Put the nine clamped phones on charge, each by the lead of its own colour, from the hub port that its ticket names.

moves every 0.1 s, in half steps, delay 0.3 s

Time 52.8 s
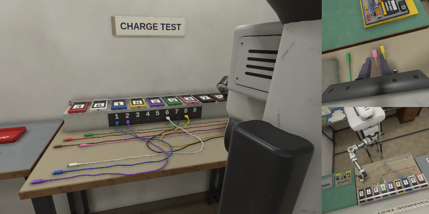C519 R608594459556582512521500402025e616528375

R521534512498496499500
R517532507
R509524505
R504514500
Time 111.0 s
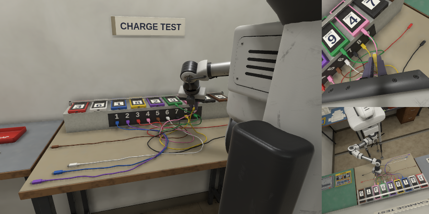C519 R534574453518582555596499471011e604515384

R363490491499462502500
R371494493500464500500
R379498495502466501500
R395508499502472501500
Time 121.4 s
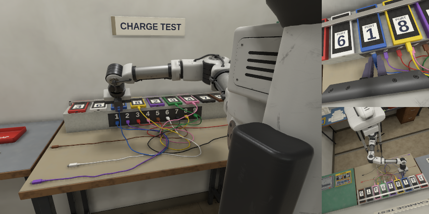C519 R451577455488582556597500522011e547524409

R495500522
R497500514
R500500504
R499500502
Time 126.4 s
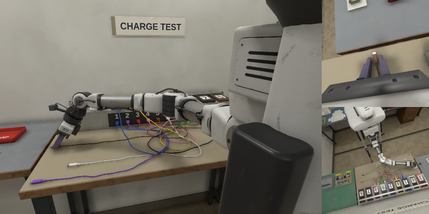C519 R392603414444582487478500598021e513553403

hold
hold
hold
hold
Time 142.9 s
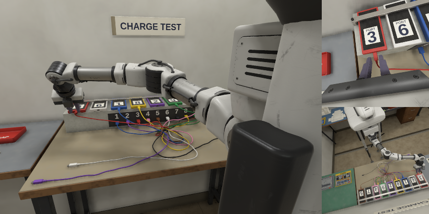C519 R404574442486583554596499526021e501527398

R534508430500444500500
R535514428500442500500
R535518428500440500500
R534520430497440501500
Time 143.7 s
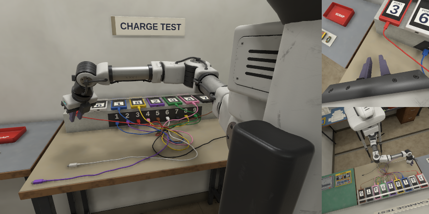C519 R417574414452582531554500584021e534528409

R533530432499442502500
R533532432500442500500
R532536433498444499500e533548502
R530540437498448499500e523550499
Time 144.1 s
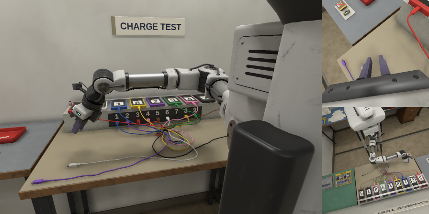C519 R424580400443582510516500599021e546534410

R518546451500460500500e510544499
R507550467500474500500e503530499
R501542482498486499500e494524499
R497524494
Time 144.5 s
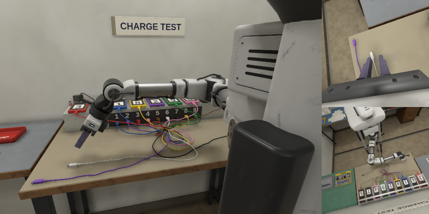C519 R430588388443582489481500598021e551543410

R498512499
hold
hold
hold
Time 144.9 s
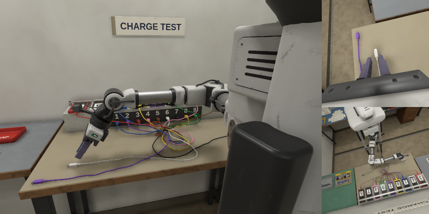C519 R429594385444582485474500597021e550547410

R493508501502502501500
R485518498
R477530496500504500500
R477536496500504500500
R481534497500504500500
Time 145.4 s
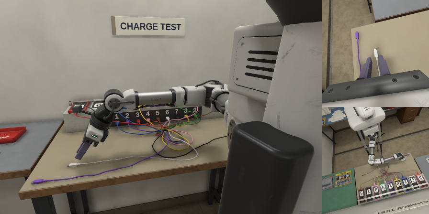C519 R428595385444582486475500597021e549547410

R489524499
R496512500
hold
R500500500
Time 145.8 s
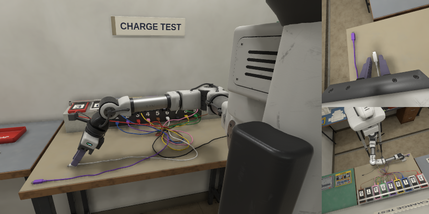C519 R424602385444582487478500597021e545550410

R500500500500500500479
hold
hold
hold
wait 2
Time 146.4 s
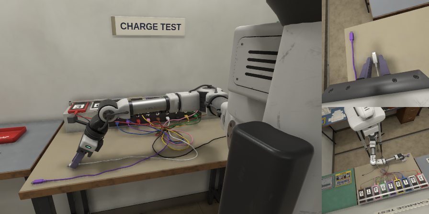C519 R424603385444582487478500598014e545551410

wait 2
R499486502
R500470504500504500500
R500446516500516500500
R501430528500530500500
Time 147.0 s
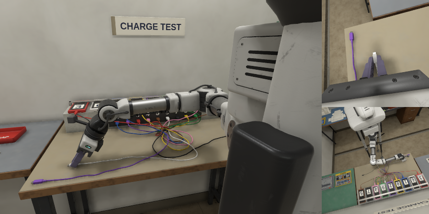C519 R424602385444582487478500598011e545550410

R499422543500544500500
R500430550500552500500
R499442559500556500500
R498454565500558500500
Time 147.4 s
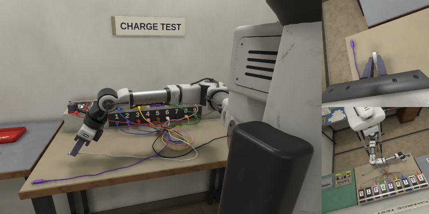C519 R424589390443582498497500600011e545542410

R500464571500560500500
R500472571502558501500
R501476573502558501500
R502478574500558500500
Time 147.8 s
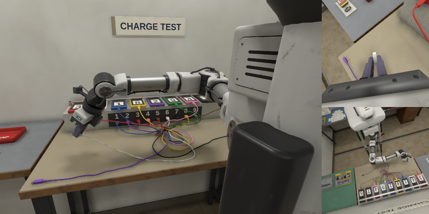C519 R424579403447582521536500593011e543534410

R501482576500558500500
R501482576500558500500
R503486577500558500500
R506488576500558500500
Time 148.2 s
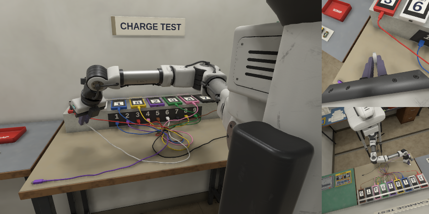C519 R425574418459582540570500571011e537529409

R510496574503554499500
R512506569503548499500
R516520559500532500500
R514526549500518500500
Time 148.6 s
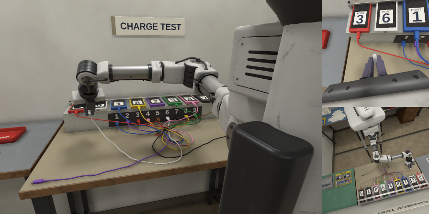C519 R426572433478582553592500538011e528526408

R510522540500508500500
R501510530
R496502523
R496500516
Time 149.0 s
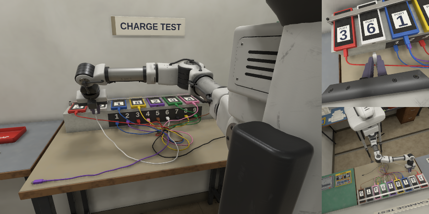C519 R429577444488582556597499522011e526529407

R497500510
hold
hold
hold
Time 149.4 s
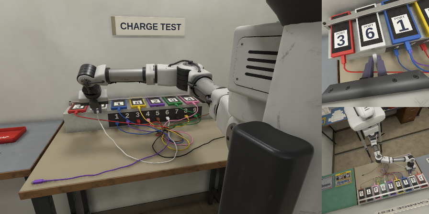C519 R428577448488582556597499522011e525529407

R498500504
R498500508
R495502513
R496500516
R495500518
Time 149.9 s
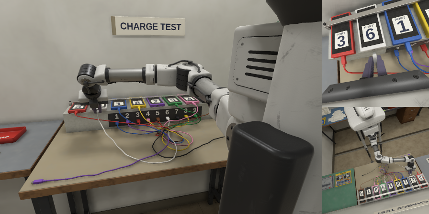C519 R428577448488582556597499522011e524529407

R496500520
R496500520
R495500522
R498500512
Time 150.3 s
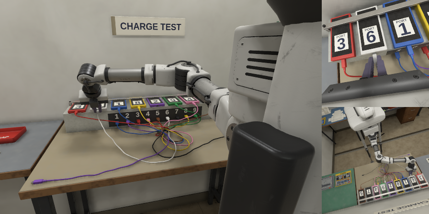C519 R427577450488583555597499522011e523530407

R500500504
hold
hold
R501500503500500500510
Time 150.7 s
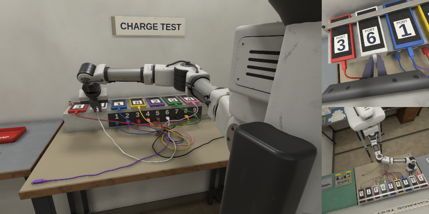C519 R427577451488583555597499522011e523530407

R500500500
hold
R501498498
R502488492
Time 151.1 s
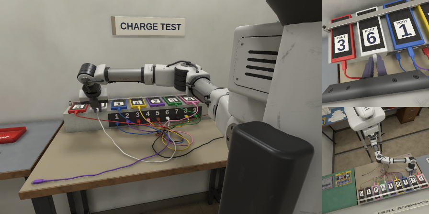C519 R427577451488582555597499522013e523530407

R503476479500498500500
R500466450500484500500
R496468420500468500500
R490480398500454500500
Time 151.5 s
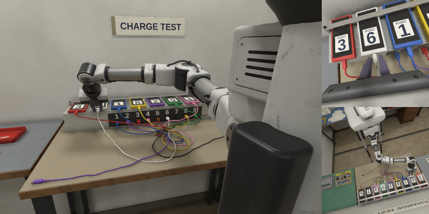C519 R427575450488582555597499523021e524528407

R482498387500444500500
R480510384500438500500
R480518384500438500500
R481522382500438500500
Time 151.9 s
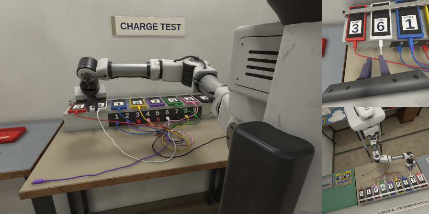C519 R425571431472582550587499550021e531526408

R480526384498438499500
R480528384498438499500
R480530384498438499500
R480532384499436502500
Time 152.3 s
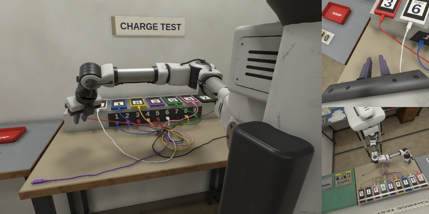C519 R421574407454582534558499582021e535529409

R480534384499436502500
R480538386500438500500
R482540392500442500500
R482548417498456499500
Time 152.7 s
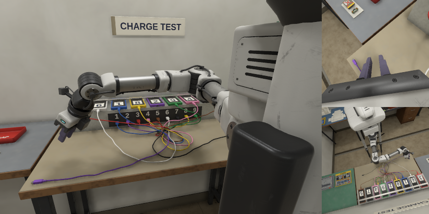C519 R417581384443582510517499599021e534535410

R483554445498472499500
R485544473500486500500
R491528491
R498512499
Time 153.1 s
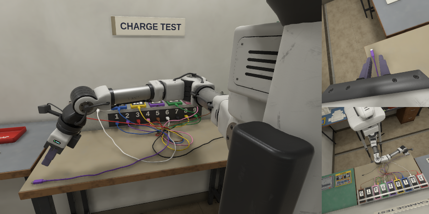C519 R413590367443582492485500599021e527542409

hold
hold
hold
R493508501
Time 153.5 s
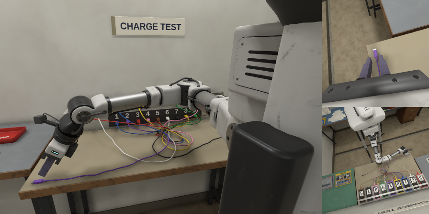C519 R412594365443582491483499599021e526544408

R485518498
R480532496498500499500
R477536496
R483532498
R489524499
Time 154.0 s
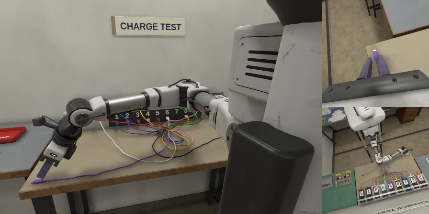C519 R409597365444582490483500599021e524546408

R496512500499502502500
R498504499
hold
R500500500500500500479
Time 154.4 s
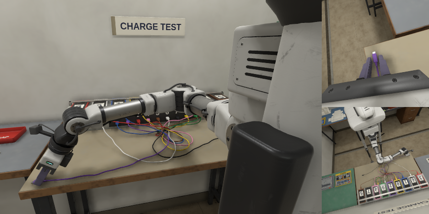C519 R406603365444582490483500599021e521549407

hold
hold
hold
hold
hold
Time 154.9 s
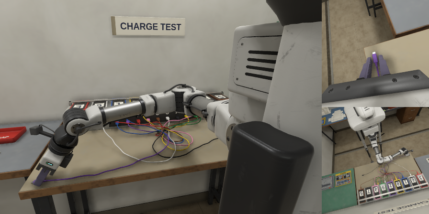C519 R406603365443582490484501599012e522549407

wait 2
R500486500
R502468505500504500500
R514442524500516500500
R530426544500532500500
R550420571500546500500
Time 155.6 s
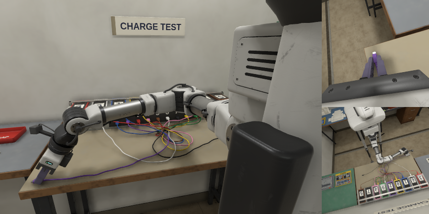C519 R406600365443582491485501599011e522548407

R565426586500554500500
R579442596500554500500
R589458599501550498500
R597472601501546498500
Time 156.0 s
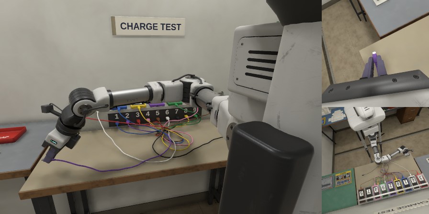C519 R416585377442581507513501599011e532539409

R600482601501544498500
R602486602500544500500
R600488601498542499500e594486488
R602488602499542497500
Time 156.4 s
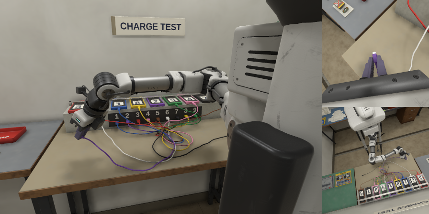C519 R435578397448582526545500589011e550534410

R603488600501542498500
R603486600501542498500
R601486599500542500500
R601486599500542500500
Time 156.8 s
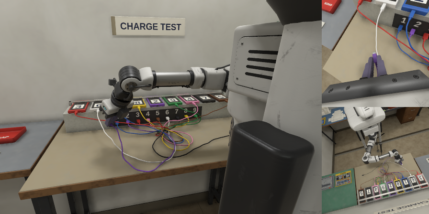C519 R456575418459582539569500572011e569532407

R601488599501542498500
R596492594501540498500
R590496589501536498500
R581506577500530500500
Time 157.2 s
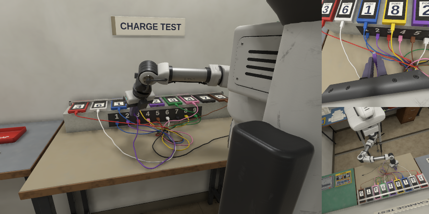C519 R477573437472582550587500549011e582530402

R572516565500526500500
R557526554500518500500
R541528546501512498500
R521520537501506498500
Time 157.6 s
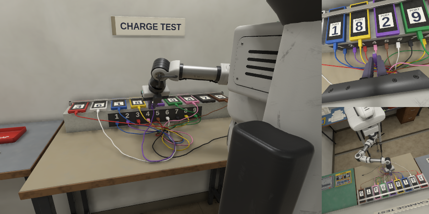C519 R494574453484582554596500528011e590531398

R506508531
R497502526502502501500
R496500520
hold
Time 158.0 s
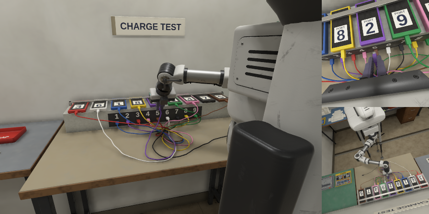C519 R499578461488582556597499523011e591533398

hold
hold
R500500500
hold
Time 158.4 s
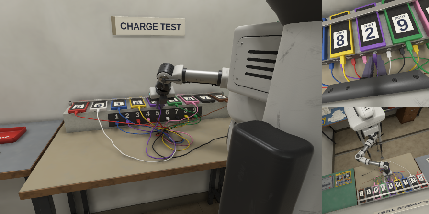C519 R499578464488582556598500522011e590534399

R498498504
R497496505498498499500
R496496511
R496498516500500500500
R495500518
R497500519
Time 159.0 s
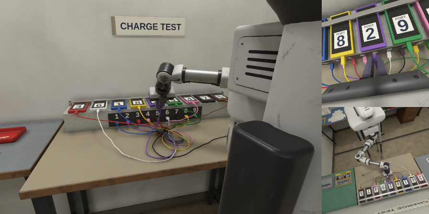C519 R498577464487582555597499523011e589533399

R496500523
R495500522
R496500511
R498500504
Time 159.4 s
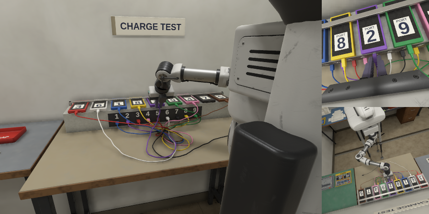C519 R498577467488583554597499523011e587533400

R499500502
hold
hold
R500500500500500500500
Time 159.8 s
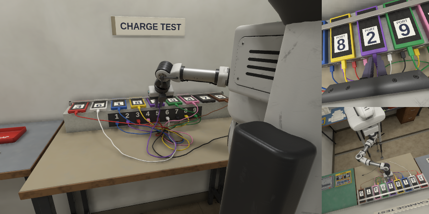C519 R498577467488583555597499523011e587533400

hold
hold
hold
R500500500500500500510
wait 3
R501490494
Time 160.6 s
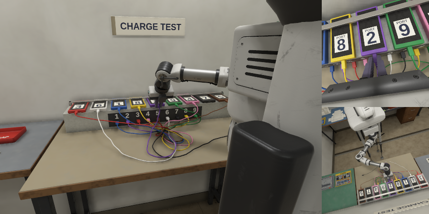C519 R498577467488582555597499523013e587533400

R508478486
R531468473500512500500
R558466466500526500500
R586476465500540500500
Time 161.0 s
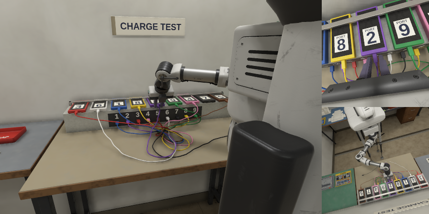C519 R498576467488582555597499523021e588532399

R605490471500550500500
R617500473500558500500
R619502474498560499500
R619500474498558499500
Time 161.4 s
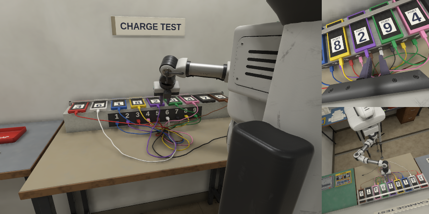C519 R511570460499582557600499503021e596528394

R617500473498558499500
R620504473501558498500
R619508474501558498500e536478460
R619516474500558500500e533466457
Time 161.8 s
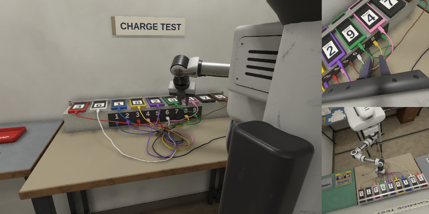C519 R535570454521582553593499463021e605526387

R617524473498558499500e525456459
R618538472498558499500e524468461
R616550472501558498500e525494468
R612560475500556500500e526520473
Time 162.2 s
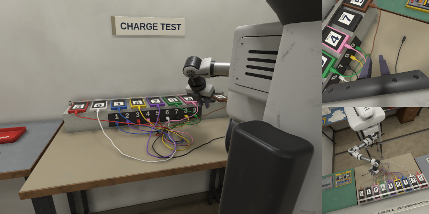C519 R558572449541582540571500430021e612521378

R599566477500548500500e521518478
R574564486500534500500e509500487
R545556493500518500500e502500496
R521540500
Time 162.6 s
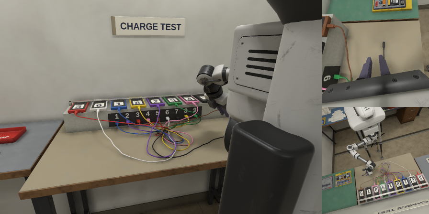C519 R581583443553582521538499408021e617522372

R509526500500502500500
R504512502
hold
hold
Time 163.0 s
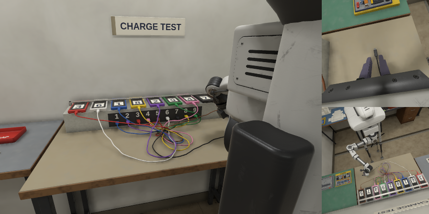C519 R590593442556582515527499404021e618522371

hold
R506508501
R514518503
R522530505498502499500
R524534506
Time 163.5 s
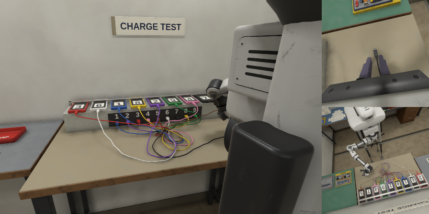C519 R590594442556582515526499404021e618523371

R519532506
R512524502
R506514501
hold
